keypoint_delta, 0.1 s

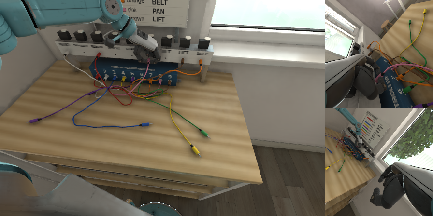R 401 191 104, -15 96 24, -26 -27 93, 10, tips 17 29 106, 18 65 107, 6 44 74. L -55 338 498, 0 99 16, -100 0 -2, 0, tips 21 -36 106, 22 -56 108, 6 -45 63. Base. Camera 446, 0 79 61, 100 0 0

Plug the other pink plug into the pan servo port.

R500500500501501496499499504t500500500i500500500m500500500 L500500503t501489495i499511493m500500500
